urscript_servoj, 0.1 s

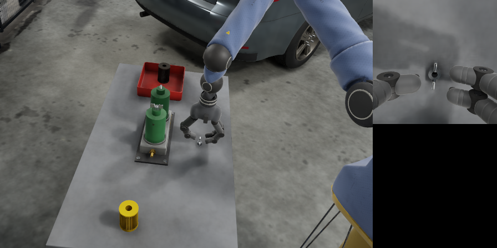R joints 2 116 -27 133 -54 2 -27, 409 -589 28, 1 -1 -100, -90 43 -1, 32, tips 0 -28 159, 15 27 160, -15 26 160. Torso joints 597. Base. Camera 926 240 928, -36 -67 -65, -91 39 10
servoj([0.0291, 2.0300, -0.4760, 2.3262, -0.9478, 0.0420, -0.4706])
rq_move(201)
set_thumb([0.000, -0.028, 0.159])
set_index([0.015, 0.027, 0.160])
set_middle([-0.015, 0.026, 0.160])
set_torso([0.597])
set_base([0.000, 0.000, 0.0000])

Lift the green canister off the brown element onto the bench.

servoj([0.0386, 2.0400, -0.4759, 2.3297, -0.9492, 0.0534, -0.4685])
rq_move(197)
set_thumb([0.000, -0.032, 0.159])
set_index([0.015, 0.030, 0.160])
set_middle([-0.015, 0.030, 0.160])
